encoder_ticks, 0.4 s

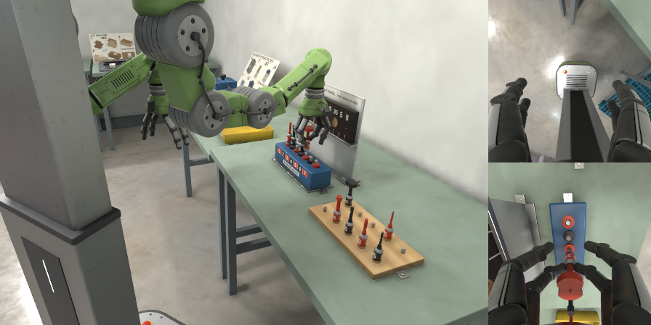R joints 12 16 51 42 125 142 -29, 586 -307 146, 0 0 -100, -78 62 0, 45, tips 18 -31 147, 18 30 147, -18 13 142, -18 -12 142. L joints -27 -64 93 87 112 157 -131, 307 83 167, 0 0 -100, 0 -100 0, 126, tips 18 74 147, 18 -74 147, -18 -74 147, -18 74 147. Torso joints 755. Base. Camera -438 -663 588, 77 46 -44, 52 -86 0
2188,2234,2632,2528,3466,3664,1716,45,18,-31,147,18,30,147,-18,13,142,-18,-12,142,1742,1324,3103,3040,3320,3839,554,126,18,74,147,18,-74,147,-18,-74,147,-18,74,147,755,0,0,2048

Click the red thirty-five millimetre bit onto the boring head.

2188,2237,2600,2542,3489,3634,1738,45,18,-31,147,18,30,147,-18,-1,136,-18,2,135,1742,1323,3103,3041,3320,3838,554,126,18,74,147,18,-74,147,-18,-74,147,-18,74,147,755,0,0,2048
